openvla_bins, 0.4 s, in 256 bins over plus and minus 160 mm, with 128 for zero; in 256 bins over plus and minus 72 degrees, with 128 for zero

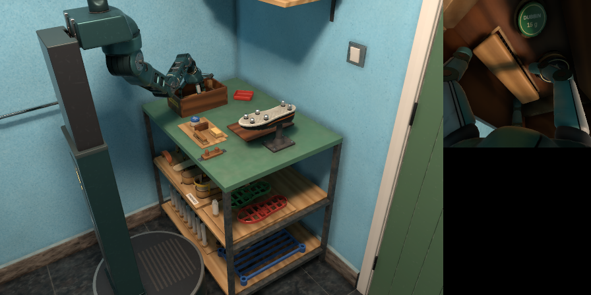R -142 -269 2024, 2 81 59, -51 52 -69, 112, tips 0 -88 149, 28 16 153, -62 36 152. Base. Camera 913, -5 -84 -55

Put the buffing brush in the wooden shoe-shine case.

128 109 114 128 128 128 201 128 126 127 128 128 128 128 128 127 128 128 128
